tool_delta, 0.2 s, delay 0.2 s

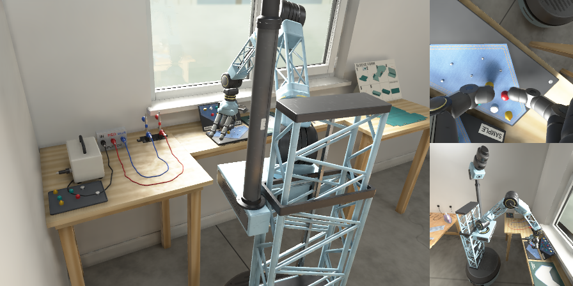R 89 737 1581, -3 100 -5, -49 -6 -87, 19, tips 0 -22 157, 30 124 158, 0 20 160, -30 120 161. Base. Camera 773, 1 46 89, 100 -3 0

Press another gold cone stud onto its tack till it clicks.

R501499519499500500501t500499503i500502498m500500500r500504496 B500500500
